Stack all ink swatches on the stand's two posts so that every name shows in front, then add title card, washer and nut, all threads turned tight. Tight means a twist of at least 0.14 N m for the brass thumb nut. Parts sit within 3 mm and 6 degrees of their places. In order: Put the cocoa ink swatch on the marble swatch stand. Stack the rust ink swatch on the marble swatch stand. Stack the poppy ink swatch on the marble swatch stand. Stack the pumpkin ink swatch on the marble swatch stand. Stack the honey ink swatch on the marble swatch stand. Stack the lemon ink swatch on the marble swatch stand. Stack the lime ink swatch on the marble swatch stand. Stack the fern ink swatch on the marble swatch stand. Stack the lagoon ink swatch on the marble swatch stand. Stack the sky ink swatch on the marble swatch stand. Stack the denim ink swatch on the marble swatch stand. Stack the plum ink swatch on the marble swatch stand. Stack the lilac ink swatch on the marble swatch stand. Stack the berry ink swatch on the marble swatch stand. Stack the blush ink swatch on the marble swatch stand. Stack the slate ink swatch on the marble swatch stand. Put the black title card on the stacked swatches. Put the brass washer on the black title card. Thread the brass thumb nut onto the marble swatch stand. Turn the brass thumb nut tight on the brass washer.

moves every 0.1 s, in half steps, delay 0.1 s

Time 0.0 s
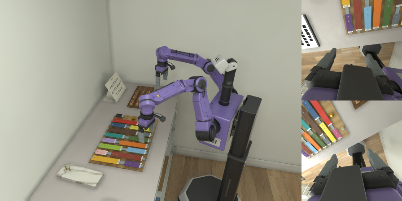C533 R518708633500600500551500586094e597679640 L494727512500600500551500586094e564670559

hold
R500494500 L500494500
R500482500e500482500 L500482500e500482500
R500464500e500464500 L500464500e500464500
R500448500e500450500 L500446500e500448500
R502434500e494450498 L502434500e502444498
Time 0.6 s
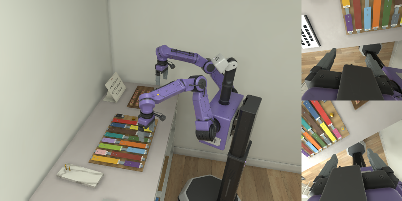C533 R518706633500600500551500586094e597677640 L494725512500600500551500586094e564668559

R502436500e494450498 L502436500e502444498
R500442500e498448500 L500442500e502446498
R500448500e500446500 L500448500e500446500
R500450500e502446500 L500450500e500446500
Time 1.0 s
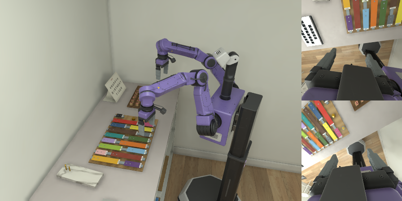C533 R518695633500600500551500586094e596669640 L494713512500600500551500586094e564658559

R500456500e504444500 L500456500e498448502
R500470500e506454502 L500472500e498460504
R500486500
hold
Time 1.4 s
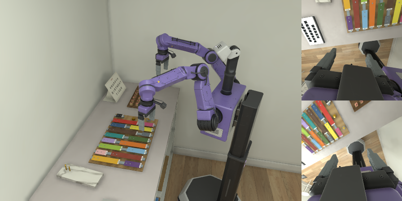C533 R518687633500600500551500586094e597659640 L494706512500600500551500586094e564650559

hold
hold
hold
L502498500
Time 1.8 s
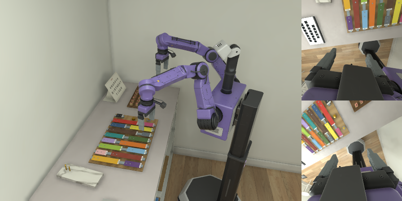C533 R517687633500600500551500586094e597658640 L494706512500600500551500586094e564649559

hold
Re497504516
Re495506526
hold
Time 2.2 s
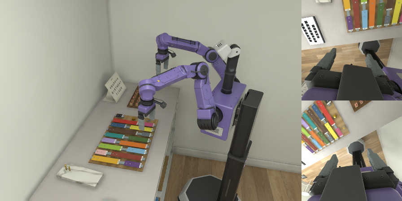C533 R518687633500600500551500586094e597658641 L494705512500600500551500586094e564649559

Re497504520
hold
hold
hold
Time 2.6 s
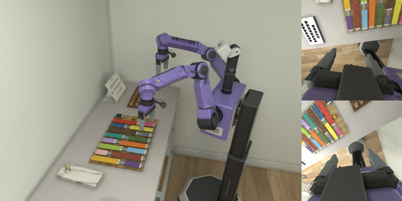C533 R518687633500600500551500586094e596659645 L494705512500600500551500586094e564649559

hold
B500500499
B500500494
B500500488
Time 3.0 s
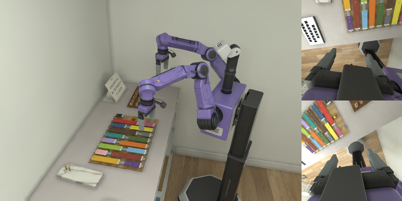C533 R518687633500600500551500586094e596659645 L494706512500600500551500586094e564649559

B500500480
B500500473
R502500504 L500498504 B500500467
B500500461
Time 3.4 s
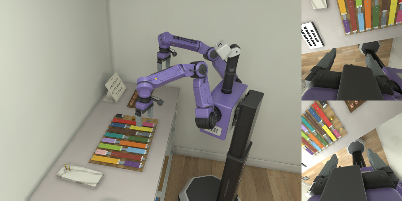C533 R521687638500600500555500583094e600659646 L491706519500600500555500583094e563649562

B500500455
L500500502 B500500449
B500500444
B500500439
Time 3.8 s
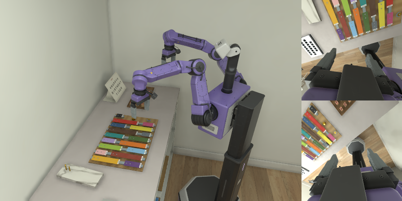C533 R531687653500600500567500575094e609659649 L484705539500600500567500575094e562649570

B500500434
R502500502 B500500429
L502498502 B500500425
B500500421
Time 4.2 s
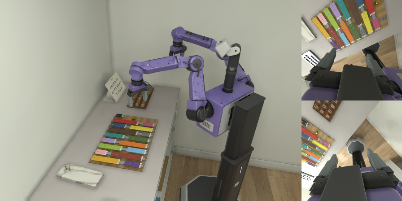C533 R544687668500600500578500563094e622659651 L479706564500600500578500563094e561649583

B500500418
B500500416
B500500414
B500500412
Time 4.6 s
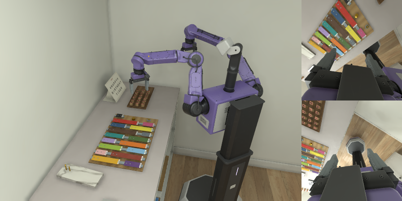C533 R571687686500600500592500540094e640659650 L481705603500600500592500540094e564649597

L500500500 B500500410
B500500409
B500500409
B500500410
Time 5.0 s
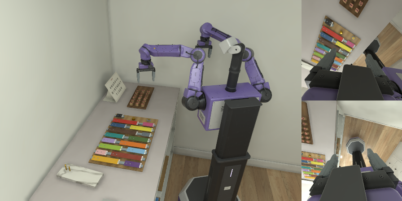C533 R601687697500600500599500515094e658659645 L492706639500600500599500515094e572649613

B500500411
B500500412
B500500414
B500500416
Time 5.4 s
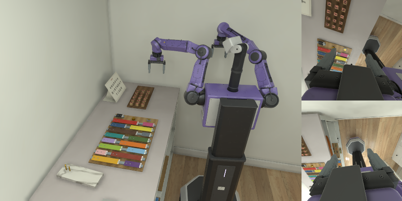C533 R632687699500600500600500490094e674659634 L512706671500600500600500490094e582649625

B500500419
B500500423
B500500427
B500500431
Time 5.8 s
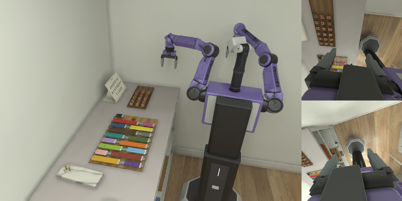C533 R656687696500600500595500470094e686659622 L533705692500600500595500470094e595649634

B500500435
B500500441
L498500498 B500500446
B500500452
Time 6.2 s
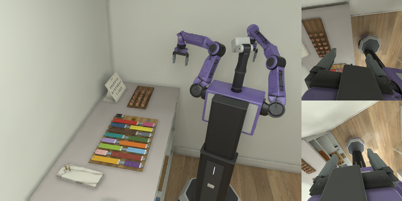C533 R680687687500600500587500451094e693659610 L559705708500600500587500451094e606649639

B500500457
R498498500 B500500463
B500500470
R498500500 L498500498 B500500477
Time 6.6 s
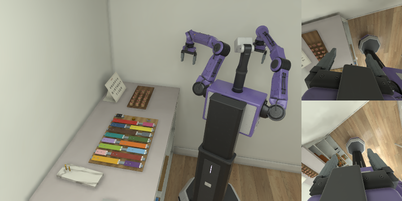C533 R693687680500600500581500441094e697659601 L575705715500600500581500441094e614649641

B500500483
R496500502 L496500498 B500500490
hold
hold
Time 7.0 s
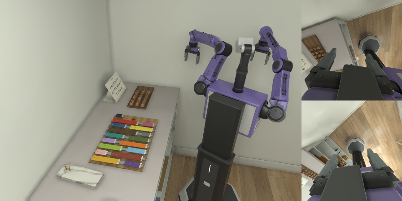C533 R697687677500600500578500438094e698659598 L581705717500600500578500438094e617649642

hold
hold
hold
hold
B497500503
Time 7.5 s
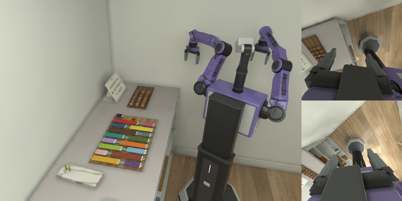C533 R697687677500600500578500438094e697659598 L580706717500600500578500438094e617649642

B489500509
B479500518
B468499526
R490494493 L490496491 B458499535
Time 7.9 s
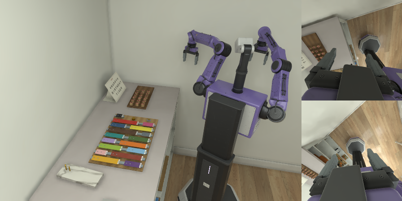C533 R694687677499600500579500439094e694659596 L577706715500600500579500439094e613649638

B450498542
B443498547
B437497552
L500500498 B432497555
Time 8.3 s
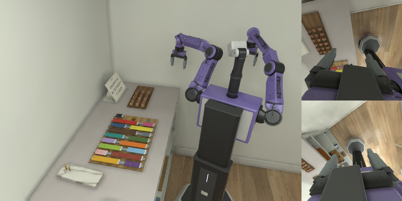C533 R672687669500600500585500448094e680659588 L552705694500600500585500448094e595649620

B429496559
B428496560
L500498496 B428496560
B429496557
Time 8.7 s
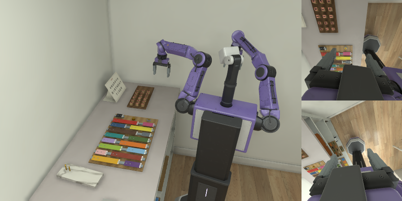C533 R637687649500600500593500464094e662659573 L514706652500600500593500464094e572649591

B432496555
B437497551
B444497546
B451498540
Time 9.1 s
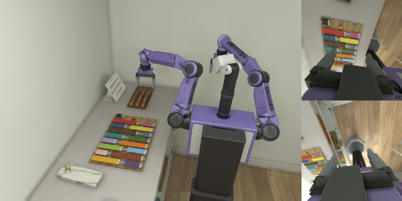C533 R612687629500600500598500478094e646659556 L490706614500600500598500478094e555649558

B460498533
B469499524
L504500508 B479499516
R504502506 B489499508
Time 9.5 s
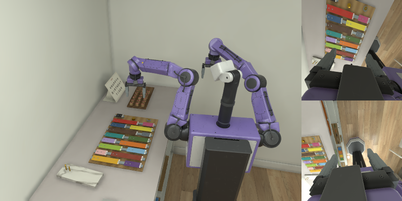C533 R594686609500600500599500490094e638659544 L475705580500600500599500490094e547649537

hold
hold
L502502506
R500500500
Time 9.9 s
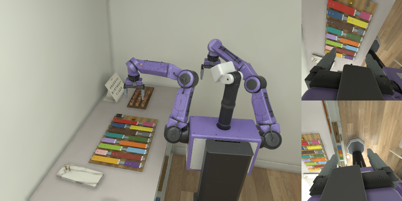C533 R593686607500600500600500491094e637659541 L474705577500600500600500491094e546649534

hold
hold
hold
hold
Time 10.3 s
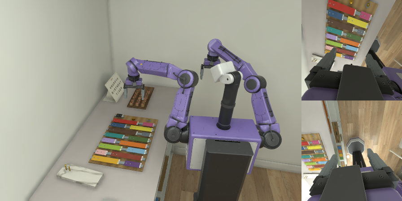C533 R593686607500600500600500491094e637659542 L474705577500600500600500491094e546649534

hold
hold
hold
L486516505500492500460 B500500500
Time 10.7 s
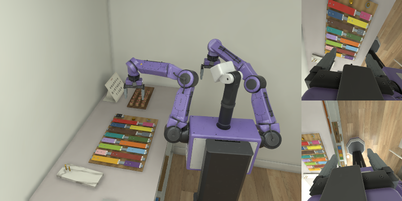C533 R593687608500600500600500491094e637659542 L474706577500600500600500491094e546649534

L473534513500482500460
L455552520500468500474
L447562525500460500500
L445562523500454500500
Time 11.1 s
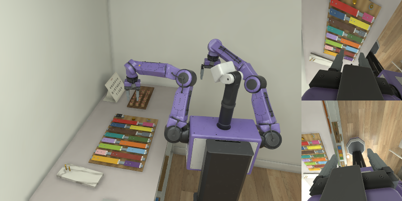C533 R593687607500600500600500491094e637659542 L470710578500600500600500500047e543649537

L449558521500452500500e463524552
L453552518500450502500
L457550520500452502500
L459548520500452502500
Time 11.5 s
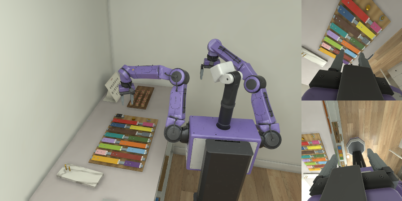C533 R593687608500600500600500491094e637659542 L461720582500600500596500527047e536653546

L459548520502452500500
L459548516502452500500
L459546516500452500500
L461546516500452502500e468532538
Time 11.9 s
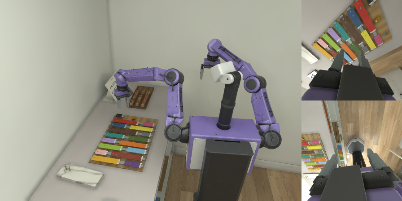C533 R593687608500600500600500491094e637659542 L454729586500600500585500553047e529657553

L461546518500452502500e468534538
L461548518500452502500e466536536
L459550518500452500500e459536530
L457556518500452500500e457538530
